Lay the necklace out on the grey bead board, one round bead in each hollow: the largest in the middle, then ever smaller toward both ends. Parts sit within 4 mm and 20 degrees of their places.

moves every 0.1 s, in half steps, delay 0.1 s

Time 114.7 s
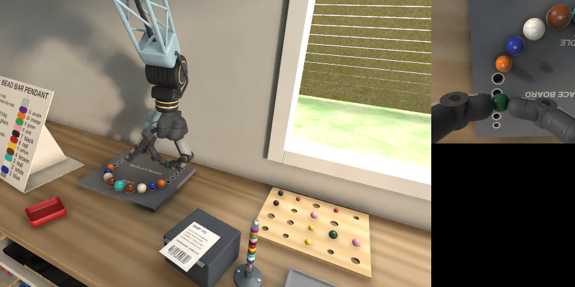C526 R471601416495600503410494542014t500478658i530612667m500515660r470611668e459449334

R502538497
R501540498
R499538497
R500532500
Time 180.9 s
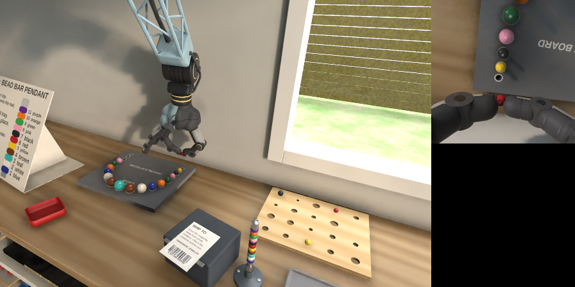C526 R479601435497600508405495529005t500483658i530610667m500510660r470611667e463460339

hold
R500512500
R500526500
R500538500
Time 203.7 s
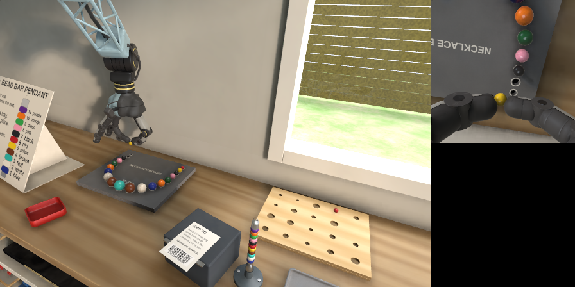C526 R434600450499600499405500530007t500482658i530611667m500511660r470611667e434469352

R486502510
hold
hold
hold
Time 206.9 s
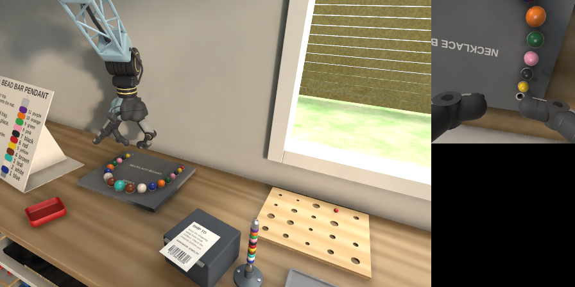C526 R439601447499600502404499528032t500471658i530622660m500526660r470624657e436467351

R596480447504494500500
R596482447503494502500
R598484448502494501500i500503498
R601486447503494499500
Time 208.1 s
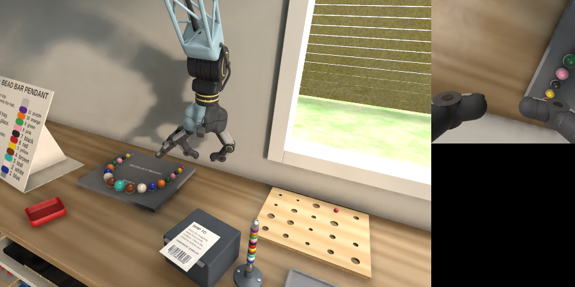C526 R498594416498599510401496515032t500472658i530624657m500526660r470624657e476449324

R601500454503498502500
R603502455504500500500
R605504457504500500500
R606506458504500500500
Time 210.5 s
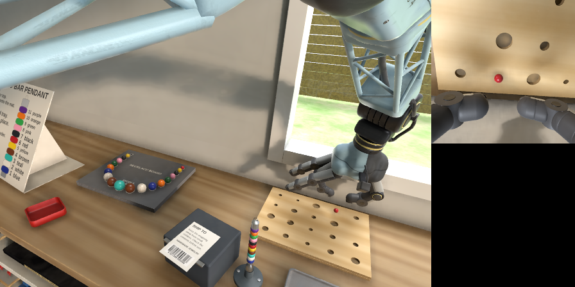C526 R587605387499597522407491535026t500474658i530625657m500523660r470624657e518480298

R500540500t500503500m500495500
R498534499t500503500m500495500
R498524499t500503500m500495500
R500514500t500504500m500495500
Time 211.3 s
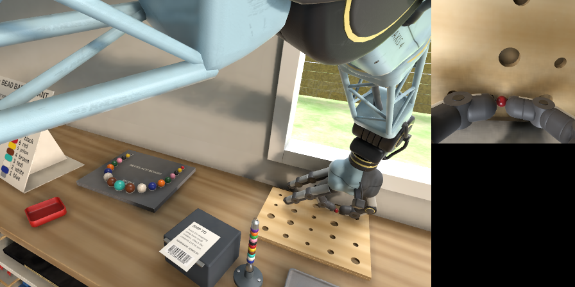C526 R587615387499597523407491535008t500481658i530625657m500513660r470624657e519487299

Rt500505499m500500499
Rt500501499m500497498
Rt500501498i500495505m500496497r500495504
Ri500493506r500493506
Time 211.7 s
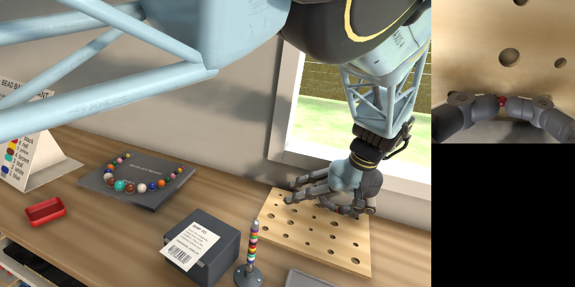C526 R587615387499597523407491535005t500484658i530624657m500512661r470624657e519487299

R500496500i500493506r500492506
R500490500i500495504r500492506
R500478500i500495504r500493505
R500470500
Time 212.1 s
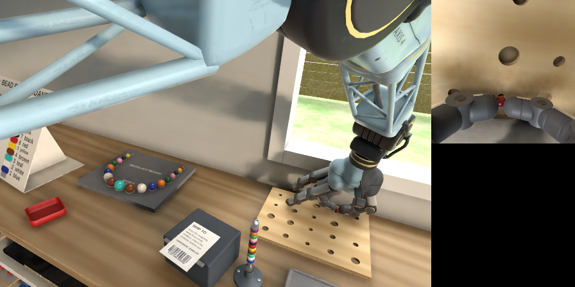C526 R587613387499597523407491535005t500483658i530617663m500511660r470615665e519487299

R500464500
R498464499
R497466501
R499472502
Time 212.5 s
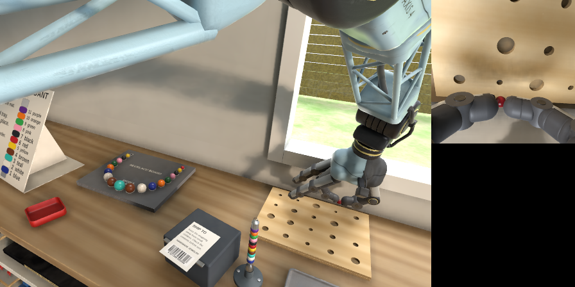C526 R587607387500597523407492535005t500483658i530614666m500510660r470611667e518482298

R500484500
R500496500
R500500500
hold
R497498501
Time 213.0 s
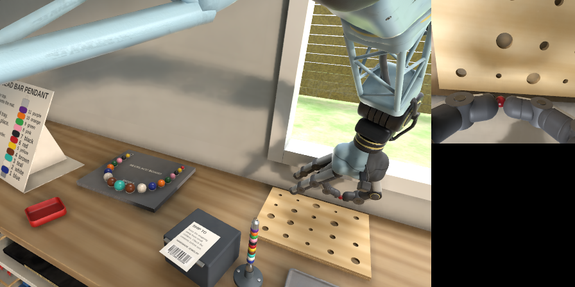C526 R587604387499597523407491535005t500483658i530614666m500510660r470611667e518480298

R487498502498498499500
R475496503498494499500
R454492507498490499500
R437486510498486499500
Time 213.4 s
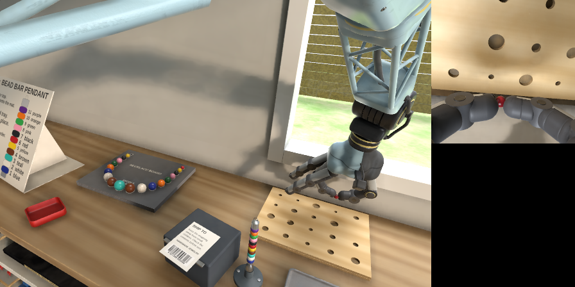C526 R584603388499598522406492532005t500483658i530614666m500510660r470611667e517478298

R415484516497482501500
R400484521497480501500
R394484524496480500500e460444520
R393482525496482500500e456448525
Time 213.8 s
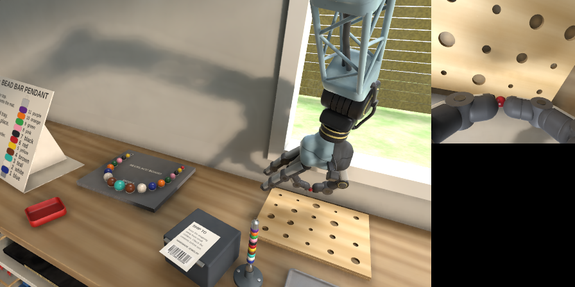C526 R565600391497598520402493520005t500483658i530614666m500510660r470611667e512468299

R391484529496484500500e455454526
R391486531497488501500e454460528
R394486535497492501500e452464532
R394488538496494500500
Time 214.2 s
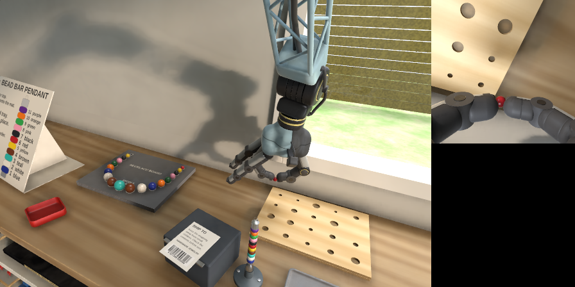C526 R543597398496598518401494510005t500483658i530614666m500510660r470611667e503458305

R395490541
R395492543497498498500
R398492547497500498500
R395494548496502500500
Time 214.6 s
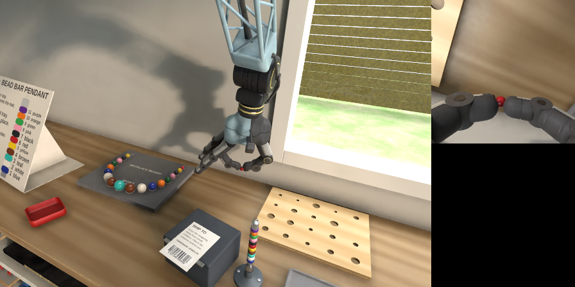C526 R521595406497599516400496508005t500483658i530614666m500510660r470611667e491451313

R397496549497504501500
R400498548498504499500
R400498548498504499500
R399500553496506500500
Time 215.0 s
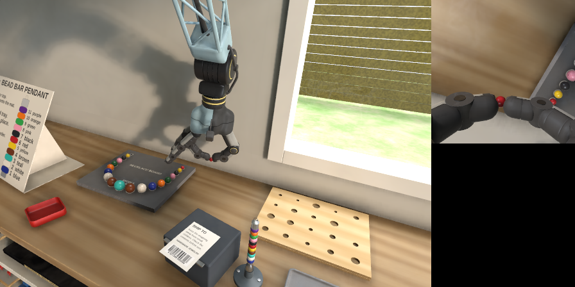C526 R503594415498599514401496510005t500483658i530614666m500510660r470611667e479449322

R399502553496506500500
R399504553497506498500
R402504552498508499500
R401506554498508499500e427516546
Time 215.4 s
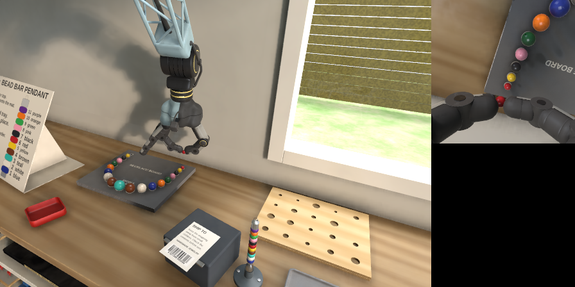C526 R479595428499599511401498515005t500483658i530614666m500510660r470611667e465450332

R402510555498508499500
R400512556497508498500
R404512556497508498500
R404512556498508499500
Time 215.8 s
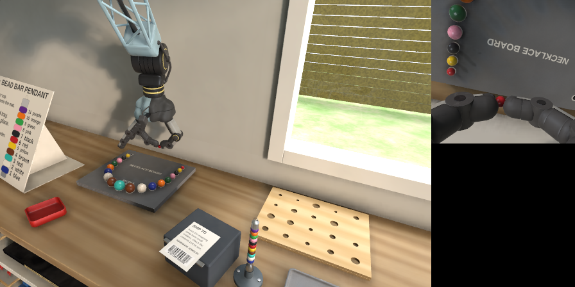C526 R459597440501600509402499522005t500483658i530614666m500510660r470611667e451455341

R407514555498508499500
R412514551498508499500
R425514545498506499500
R440510536500504500500
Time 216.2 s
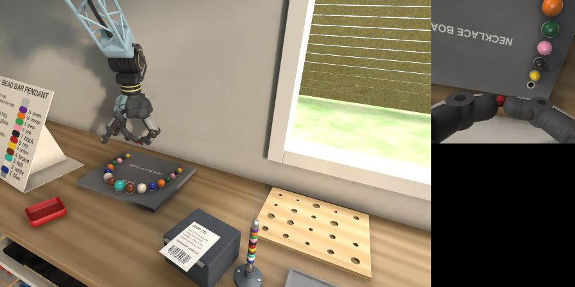C526 R440600451502600507404500527005t500483658i530614666m500510660r470611667e437463350

R458508526500504500500
R472504518
R486502508
Rm500497500r500499501
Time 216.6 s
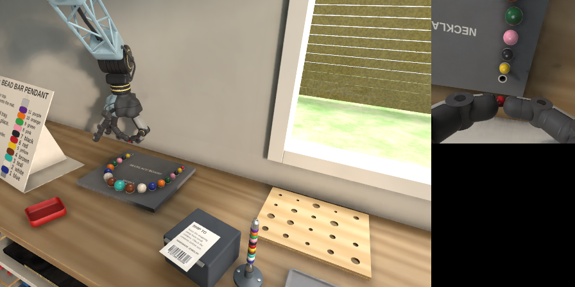C526 R432601456502600506405500530005t500483658i530614666m500510660r470611667e431470353

hold
hold
R500512500
R501526498
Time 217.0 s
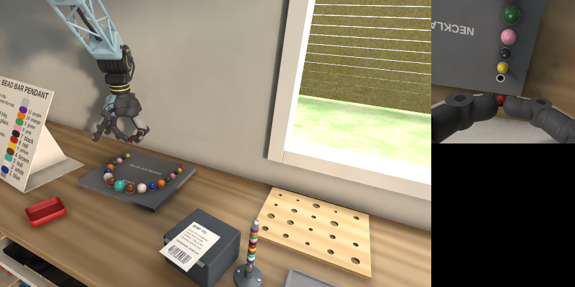C526 R431601456502600507404500530005t500483658i530614666m500510661r470611668e430470353

R501536498
R501538498
R501536498
R500532500
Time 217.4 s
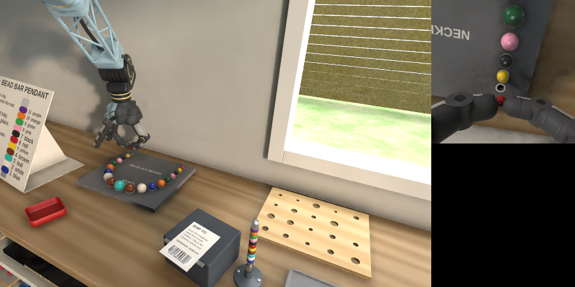C526 R431608456502600507404500530005t500483658i530614666m500510661r470610668e431474355

R500522500
R500516500
hold
hold
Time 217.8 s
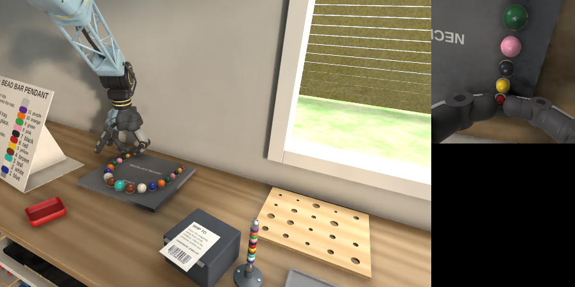C526 R431613456502600507404500529005t500483658i530614666m500510661r470610668e431477356

hold
hold
R501500498t500501499m500498498
R501502498m500499500
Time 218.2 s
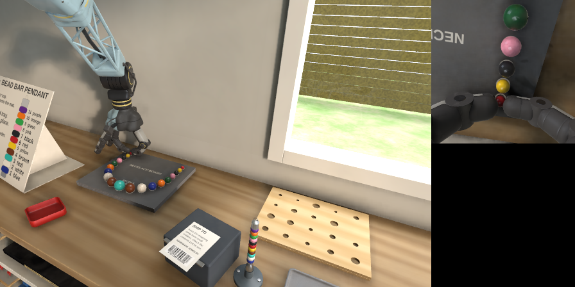C526 R432613456502600507404500529005t500483658i530614666m500510661r470610668e431477356

Rt500499500m500501500
hold
R500500500t500498500m500501500
Rm500502500
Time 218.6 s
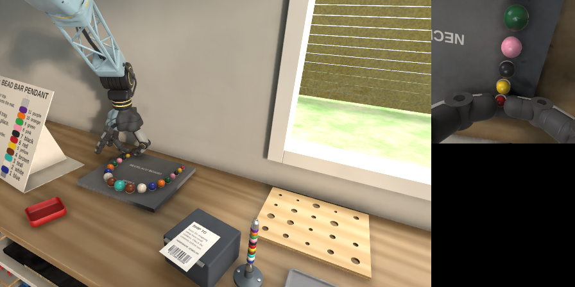C526 R432613456502600507404500529006t500482658i530614666m500511661r470610668e431477356

Rt500496500m500504500
R500498500t500494500i500504497m500509500r500505497
R500490500t500491500i500507494m500511499r500509493
R500478500t500490500i500508493m500512499r500510492
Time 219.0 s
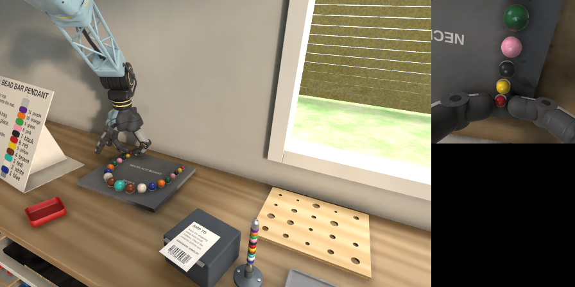C526 R432613456502600507404500529016t500478658i530615665m500517661r470614666e431478356

R501464498t500488502i500507494m500512500r500505496
R500456496t500488503i500505496m500511500r500509492
R499442483t500488508m500511504
R498430468t500488511i500501499m500511509r500505496
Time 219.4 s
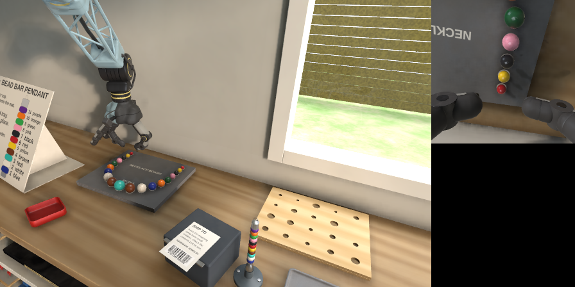C526 R432606455502600507404500530043t500465660i530624658m500531660r470620661e431473355

R498426447497498501500t500488515m500512514r500505496
R499430426t500488511m500510513
R501434418t500489507m500511509r500501499e499406448
R505430416494500501500t500489502m500510504r500501499e500410443
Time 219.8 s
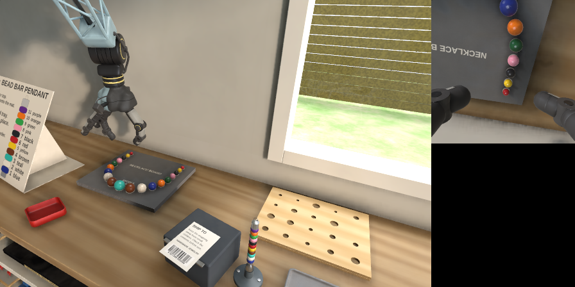C526 R431593446502600507404500529070t500451674i530624657m500545674r470624658e432455347

R508428418m500508501
R512428423494500501500t500497499r500502498
R516426425494500501500t500501499m500502500
R516424428494500501500
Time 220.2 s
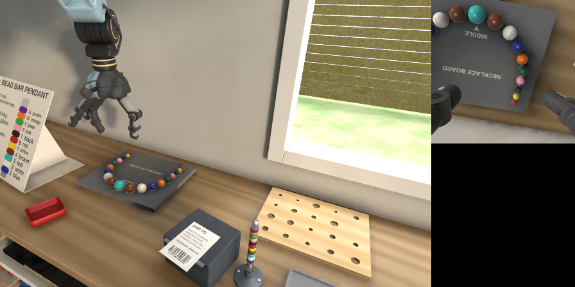C526 R433576427501600505404500529091t500441676i530624657m500555678r470623659e432437334

R518422429494500501500r500503497
R518422429494502501500
R519424432494502501500
R517428438
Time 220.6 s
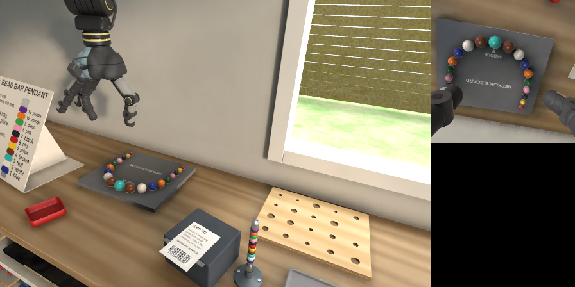C526 R436560412501600503404500529090t500442676i530624657m500555678r470623659e433422319

R515440448494500501500
R512452458
R511466471
R507476481
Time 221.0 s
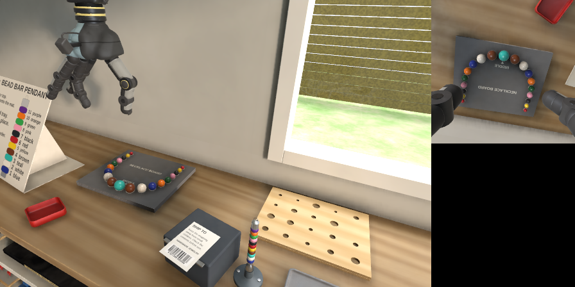C526 R439549402500600501404500529090t500442676i530624657m500555678r470623659e434412307

R504488490
hold
hold
hold
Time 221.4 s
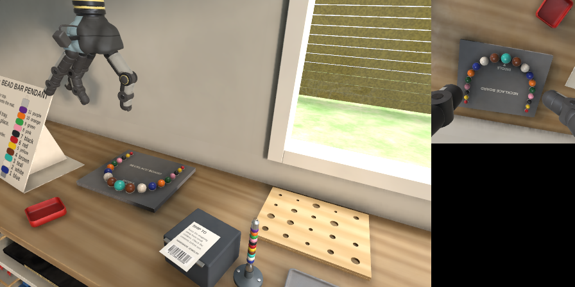C526 R440546400500600500404500529090t500442676i530624657m500555678r470623659e433410304

hold
hold
hold
hold
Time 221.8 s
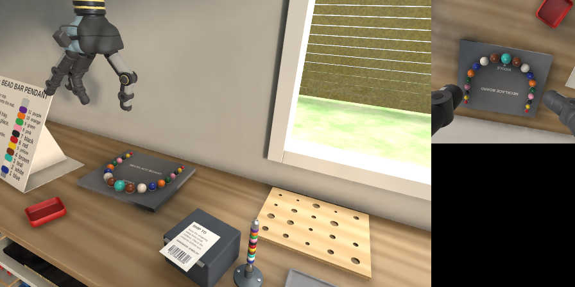C526 R440546400500600500404500529090t500442676i530624657m500555678r470623659e434410304

hold
hold
hold
hold
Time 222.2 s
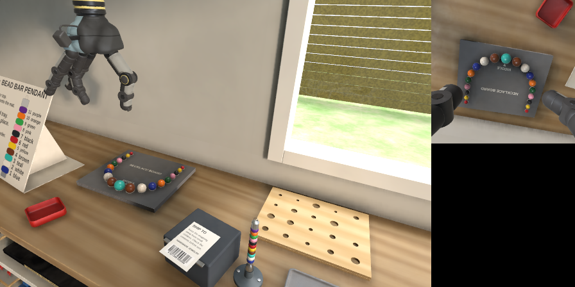C526 R440546400500600500404500529090t500442676i530624657m500555678r470623659e434410304

done
